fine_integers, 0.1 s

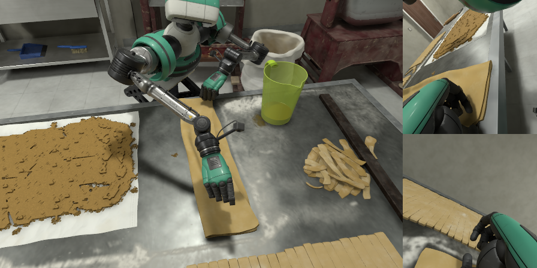R 717 -575 101, 45 -15 -88, 59 -69 42, 13, tips 17 27 107, 17 66 108, 7 43 74, -10 40 66, -22 39 59. L 345 -131 9, -3 -13 -99, 23 96 -13, 15, tips 16 -19 106, 19 -53 108, 6 -43 74, -10 -40 66, -21 -39 59. Camera 901 -980 783, -41 59 -70, 82 57 -1
71678,-57549,10092,25741,10284,5294,1292,1725,2698,10670,1722,6644,10827,651,4335,7397,-1027,3996,6582,-2182,3896,5926,34502,-13100,885,-3697,-30990,2005,1461,1619,-1859,10631,1920,-5302,10817,642,-4338,7393,-973,-4019,6638,-2102,-3873,5947

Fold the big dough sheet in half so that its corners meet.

71676,-57548,10089,25745,10288,5287,1330,1717,2680,10672,1747,6669,10792,570,4410,7416,-1032,3988,6577,-2157,3895,5931,34519,-13065,908,-3692,-30991,2002,1160,1619,-2059,10631,1920,-5102,10717,636,-4343,7409,-977,-4028,6592,-2079,-3863,5942
